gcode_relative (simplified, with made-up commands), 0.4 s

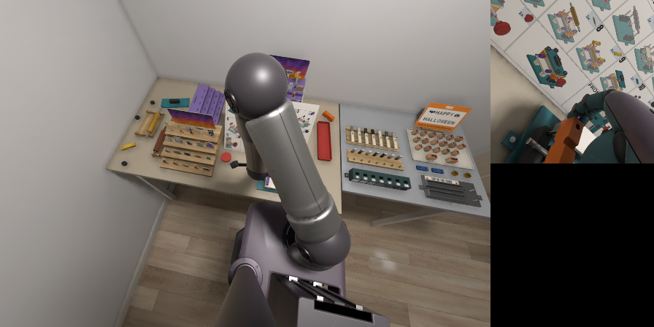R 363 145 110, 0 -21 -98, 100 1 -1, 67, tips 15 6 124, 23 88 125, 6 88 125, -10 43 56, -22 42 50. Base. Camera 1 167 880, 42 8 -90, 19 -98 0

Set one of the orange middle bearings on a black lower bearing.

G91 G1 X0.5 Y-0.2 Z-30.2 A0.0 B0.0 C0.0 S52.6
